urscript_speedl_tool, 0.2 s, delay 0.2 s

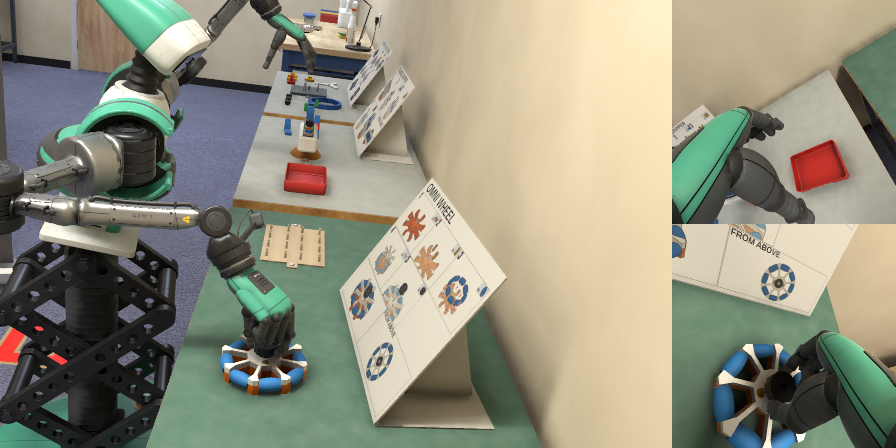R -35 616 948, -1 100 1, 91 1 -42, 19, tips 14 24 124, 14 70 125, 7 45 63, -10 42 56, -22 42 51. L -85 316 1813, 0 100 0, -98 0 -18, 96, tips 15 12 123, 21 -106 124, 4 -106 125, -13 -107 122, -28 -104 102. Base. Camera 663, 5 38 92, 99 -13 0

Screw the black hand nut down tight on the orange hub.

speedl(in_tool([-0.003, 0.000, 0.000, -0.03, 0.02, 0.81]), a=5) # right
rq_move(246) # right
set_thumb([0.000, 0.000, 0.000]) # right
set_index([0.000, 0.000, 0.000]) # right
set_middle([0.000, 0.000, 0.000]) # right
set_ring([0.000, 0.000, 0.000]) # right
set_little([0.000, 0.000, 0.000]) # right
speedl(in_tool([0.000, 0.000, 0.000, 0.00, 0.00, 0.00]), a=5) # left
rq_move(0) # left
set_thumb([0.000, 0.000, 0.000]) # left
set_index([0.000, 0.000, 0.000]) # left
set_middle([0.000, 0.000, 0.000]) # left
set_ring([0.000, 0.000, 0.000]) # left
set_little([0.000, 0.000, 0.000]) # left
set_base([0.000, 0.000, 0.00])
